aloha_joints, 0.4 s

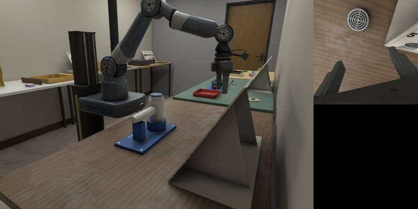R joints -5 46 61 1 72 -24, 618 57 1012, 3 3 -100, 48 -88 -1, 78. Torso joints 530. Base. Camera 783 -797 1183, -48 83 -28, 87 50 0
[-0.092, 0.798, 1.063, 0.025, 1.249, -0.413, 0.70, 0.530, 0.000, 0.000, 0.000]

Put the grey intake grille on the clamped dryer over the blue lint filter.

[-0.139, 1.046, 0.886, 0.016, 1.196, -0.637, 0.70, 0.530, 0.000, 0.000, 0.001]
